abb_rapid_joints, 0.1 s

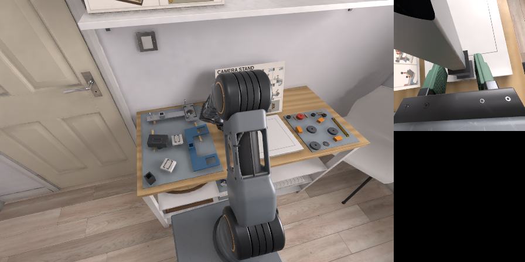R joints 4 34 112 -67 57 138, 480 -175 141, -2 -77 -63, -100 3 0, 48. Torso joints 494. Base. Head -15 50. Camera 15 146 737, 62 -17 -77, -26 -97 0
MoveAbsJ [4.0,34.0,111.5,-66.9,57.2,137.9], vmax, fine, tool0;
g_MoveTo 47.9;
Set_torso [493.9];
Set_base [0.0,0.0,0.0];
Set_head [-14.9,49.9];

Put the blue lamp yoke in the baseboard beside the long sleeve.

MoveAbsJ [0.2,31.5,111.8,-60.7,57.9,135.5], vmax, fine, tool0;
